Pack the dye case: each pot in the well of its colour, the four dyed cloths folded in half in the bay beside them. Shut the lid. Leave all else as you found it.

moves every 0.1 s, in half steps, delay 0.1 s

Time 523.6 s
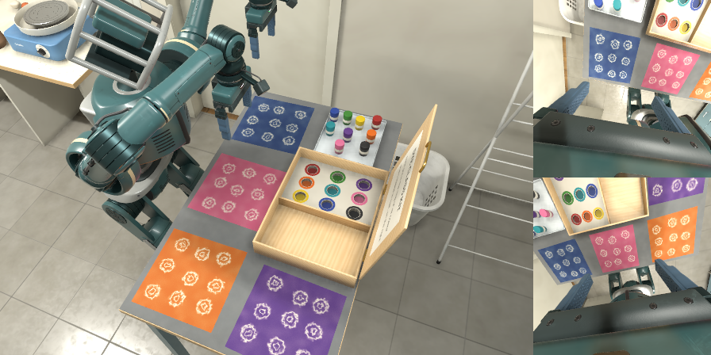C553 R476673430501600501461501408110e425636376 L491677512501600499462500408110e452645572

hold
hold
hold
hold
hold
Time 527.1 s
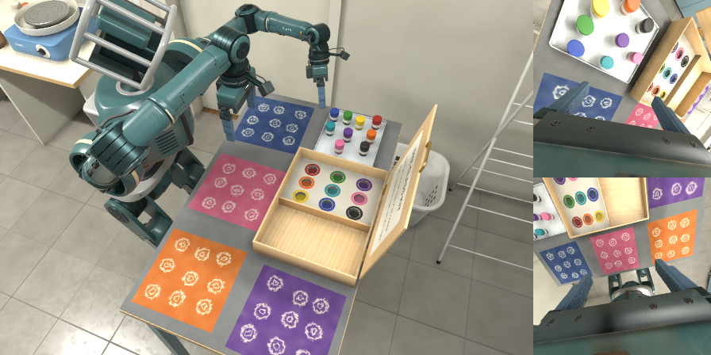C553 R477673429501600501461501408110e426636375 L537733507509590458490459409110e476697579

L520532448514512488500e545488464
L521526452514512488500e540482464
Re501498498 L521522458515512486500e536478465
L521518467515512486500e530476465
L520512475515510486500e524474470
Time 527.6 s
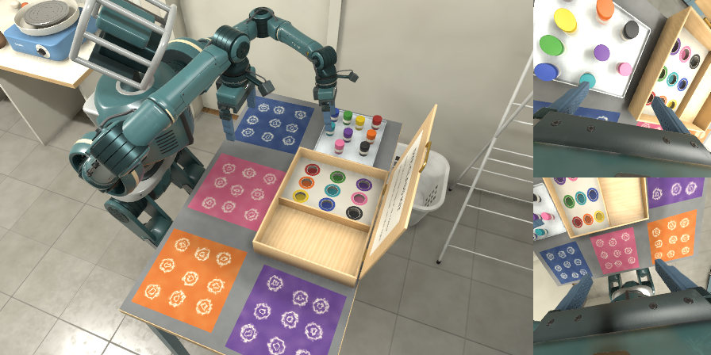C553 R477673429501600500461501408110e426636375 L544741493515594469476473407110e488693569

L521508479515510486500e522472471
L520506483515510486500e519474472
L519504487512508487500e513474479
L517502493512506489500e510474480
L516498497509504490500e510482482
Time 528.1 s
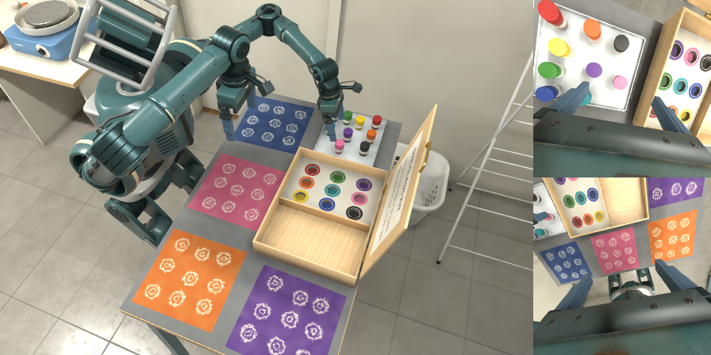C553 R477673429501600501461501408110e426636376 L549743487525595480465490407110e494686561

L514498496509504490500e506484487
L511500499507504492500e506488487
L507498498504502495500e502490494
Le501492496
hold
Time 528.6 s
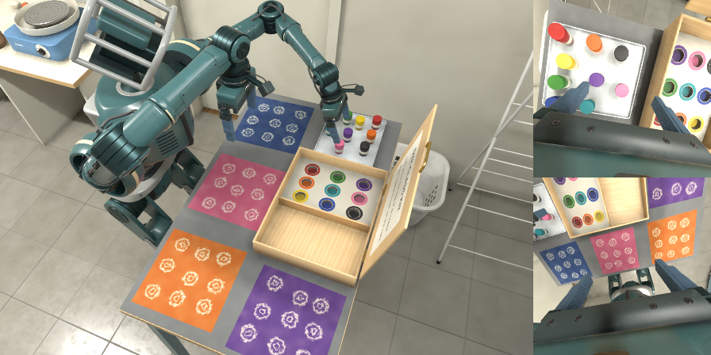C553 R477673429501600501461501408110e426636376 L552743487531594486462499408110e496682558

hold
hold
L500502500502502501460
L500504500502502501460
L501508498500500500460
L501512498500500500460
